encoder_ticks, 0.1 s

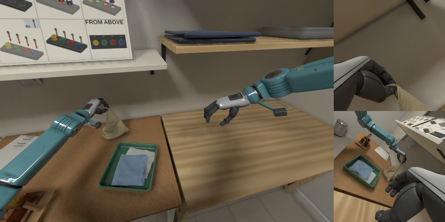R joints -14 133 -2 110 11 39 80, 447 -283 278, 8 19 -98, 37 91 20, 45, tips 15 17 124, 21 76 125, 4 76 125. L joints 54 35 -42 83 22 -27 39, 719 212 212, 60 -25 -76, -77 8 -64, 1, tips 14 -49 121, 21 -59 125, 4 -72 125. Torso joints 284. Base. Head -12 38. Camera 162 -18 592, 77 -16 -62, -21 -98 0
1887,3558,2026,3299,2171,2496,2957,45,15,17,124,21,76,125,4,76,125,2660,2442,1573,2988,2294,1736,2490,1,14,-49,121,21,-59,125,4,-72,125,284,0,0,2048,1912,2481

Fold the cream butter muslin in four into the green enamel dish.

1887,3558,2026,3299,2171,2496,2957,45,15,17,124,21,77,125,4,77,125,2660,2442,1573,2988,2294,1736,2490,0,18,-68,111,20,-42,118,4,-73,125,284,0,0,2048,1910,2481
